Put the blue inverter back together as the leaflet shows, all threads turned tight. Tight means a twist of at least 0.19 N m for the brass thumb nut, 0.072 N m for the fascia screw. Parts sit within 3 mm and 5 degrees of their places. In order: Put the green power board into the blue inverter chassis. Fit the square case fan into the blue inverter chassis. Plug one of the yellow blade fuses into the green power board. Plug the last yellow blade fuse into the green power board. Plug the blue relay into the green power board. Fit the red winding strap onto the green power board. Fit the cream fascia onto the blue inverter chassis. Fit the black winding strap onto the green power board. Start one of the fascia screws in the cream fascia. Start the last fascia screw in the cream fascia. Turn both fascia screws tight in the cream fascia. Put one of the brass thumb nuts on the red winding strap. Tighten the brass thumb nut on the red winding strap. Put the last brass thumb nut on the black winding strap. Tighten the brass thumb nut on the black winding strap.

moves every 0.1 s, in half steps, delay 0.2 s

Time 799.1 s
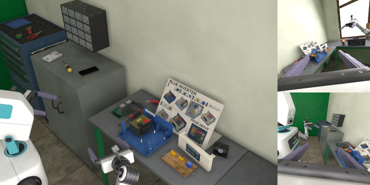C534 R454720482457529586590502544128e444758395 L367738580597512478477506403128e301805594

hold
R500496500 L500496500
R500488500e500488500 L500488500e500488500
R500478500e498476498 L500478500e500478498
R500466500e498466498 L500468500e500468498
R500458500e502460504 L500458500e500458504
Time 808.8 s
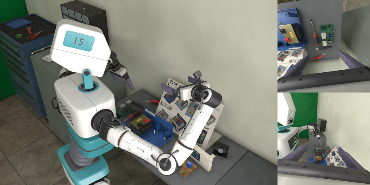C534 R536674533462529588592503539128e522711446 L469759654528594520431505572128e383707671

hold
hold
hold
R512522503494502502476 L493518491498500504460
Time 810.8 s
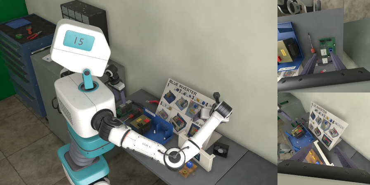C534 R579744541492579561598518490104e528719457 L460783646514598513431500573058e384714671

R560592508478524494500
R558588508480522493500
R554582506482522493500
R548572506486520493500
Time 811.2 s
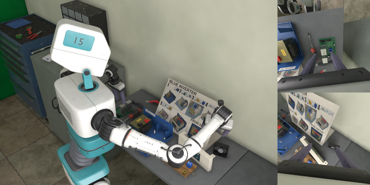C534 R592765543504588547595511471104e531723465 L460783646514598513431500573058e384714671

R542560505488518493500
R534548505490514495500
R526538504490510495500
R518528501494508496500
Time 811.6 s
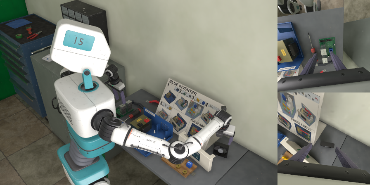C534 R602781544513592536590504457104e533726474 L460783646514598513431500573058e384714671

R512518501496506498500
R506508500
hold
R500500500
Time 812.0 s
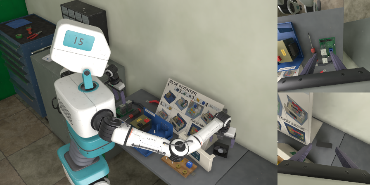C534 R606786544517593532588500453104e534728478 L460783646514598513431500573058e384714671

hold
L500504502
L504520502
L506540504500502502500
L508550505
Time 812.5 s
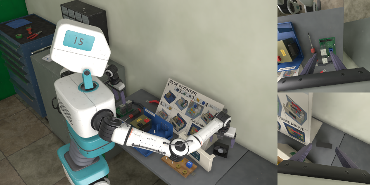C534 R606786544517593531588500453104e534728479 L460784646514598514431500573058e384714671

L508550505
L506542504
L504534506
L504526504
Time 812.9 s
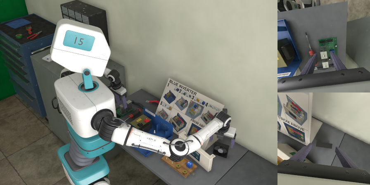C534 R606786544517593531588500453104e534728479 L462795647513598513432499573058e386717671

L502518502
hold
hold
L500500500500500500460
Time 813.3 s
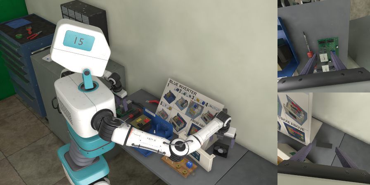C534 R606786544517593531588500453104e534728479 L462800648513598513432499573058e387719671

L500500500500500500460
L500500500500500500460
hold
L500500500500500500463
hold
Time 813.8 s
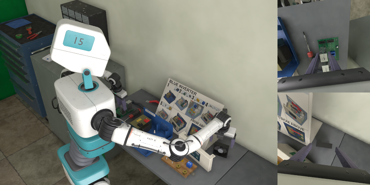C534 R606786544517593531588500453104e534728479 L462800648514598513432500573028e387720671

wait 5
R504522500 L500482500
R506544502500502500500 L500462500e496480504
R505548508 L504436500
R505540508 L502416498
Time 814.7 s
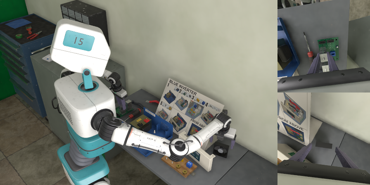C534 R606790544517593531588500452104e534728479 L462797648513598513432500573028e387719671

R505526508 L507402492
R504518506500500500460 L513398483
R502510502500500500460 L527408464
R500504500500500500460 L538422443
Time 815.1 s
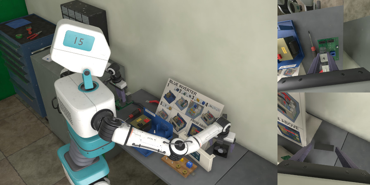C534 R607797546517593531588500452104e533731483 L463779646513598513432500573028e386713671

R500500500500500500460 L550446425e598476497
R500500500500500500460 L556470416500500498500
R500500500500500500490 L559490412
R500500500500500500490 L559500410
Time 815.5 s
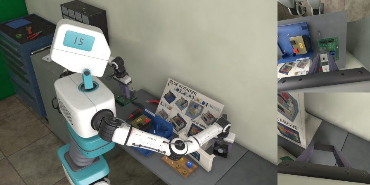C534 R607798547517593531588500452079e533732484 L472764633513598513432499573028e403708672

R500500500500500500490 L559502410
L561502410
L561502410
L559502410500500498500
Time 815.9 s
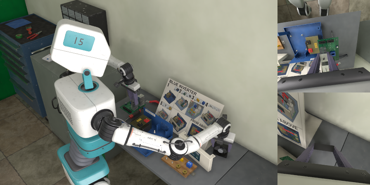C534 R607798547517594531588500452079e533732484 L486765613513598513432499573028e428707665

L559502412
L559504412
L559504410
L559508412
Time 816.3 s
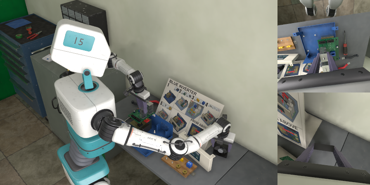C534 R607798547517594531588500452079e533732484 L499766593513598513432499573028e449707650

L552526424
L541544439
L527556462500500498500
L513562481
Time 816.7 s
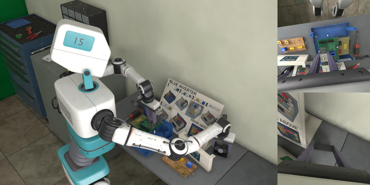C534 R607798547517593531588500452079e533732484 L511771575513598513432499573028e463708632

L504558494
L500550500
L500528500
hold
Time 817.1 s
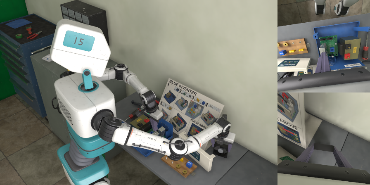C534 R607798547517593531588500452079e533732484 L514783571514598513431500573000e466714626

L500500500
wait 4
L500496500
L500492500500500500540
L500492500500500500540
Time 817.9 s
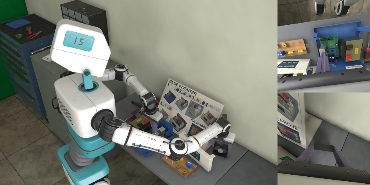C534 R607798547517593531588500452079e533732484 L514785571514598513431500573000e465715626

L500498500500500500540
L500500500500500500540
L500500500500500500535
hold
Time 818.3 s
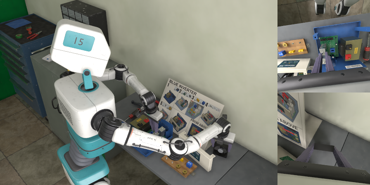C534 R607798547517593531588500452079e533732484 L514784571514598513431500573023e465715626

L500502500502500502500
L500510496508500507500
L499520492515498513500
L499528492517498515500
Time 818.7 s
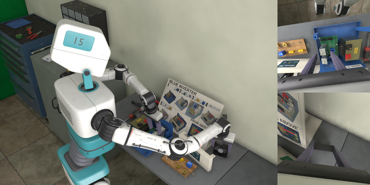C534 R607798547517593531588500452079e533732484 L514784571513598514431499573058e466715626

L500534498515498513500
L500534502
L500530506
L502522506
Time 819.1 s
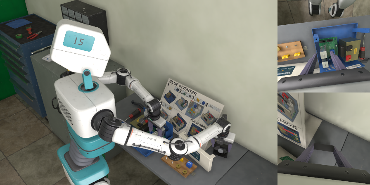C534 R607798547517593531588500452079e533732484 L514791570502597525431483571058e469717613

L502516504
hold
L500502502
L500500500500500500460
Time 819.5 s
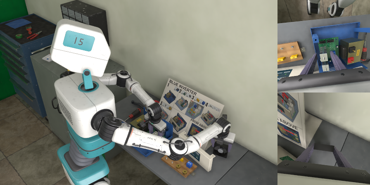C534 R607798547517594531588500452079e533732484 L514795571502597525431483571058e469719614

L500500500502500500460
L500500500502500500460
L500500500500500500460
L500500500498500500472
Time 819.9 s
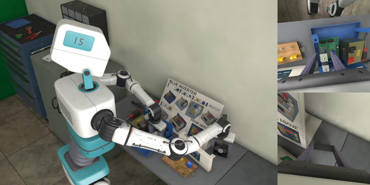C534 R607798547517594531588500452079e533732484 L514795571502597526431483571046e469719614

hold
hold
hold
hold
hold
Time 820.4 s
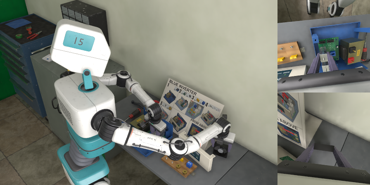C534 R607798547517593531588500452079e533732484 L514795571502597526431483571028e469719614

L500490498496502498500
L500478498492502493500
L500468498489502489500
L498464496487502487500
L498470496489502489500
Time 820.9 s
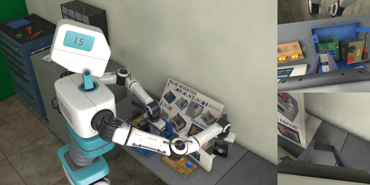C534 R607798547517593531588500452079e533732484 L514792571506597521432488572028e468718617

L498480498491502491500
hold
L500494500
hold
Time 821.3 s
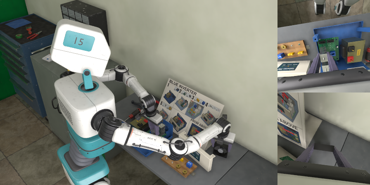C534 R607798547517593531588500452079e533732484 L514787570514598513432500574028e466716625

hold
L500514500
L500530500502500500500
L500526500
